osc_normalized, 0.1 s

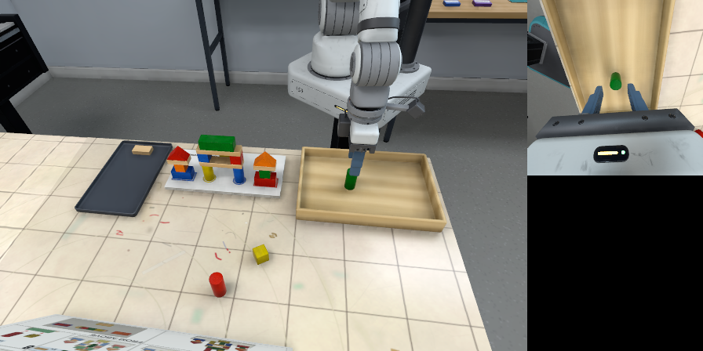R 363 281 86, -1 0 -100, 80 61 -1, 45. Base. Camera 847 527 566, -47 -53 -71, -72 70 -4

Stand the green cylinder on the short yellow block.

[0.006, -0.001, -0.058, 0.000, 0.000, 0.000, 0.19, 0.000, 0.000, 0.000]
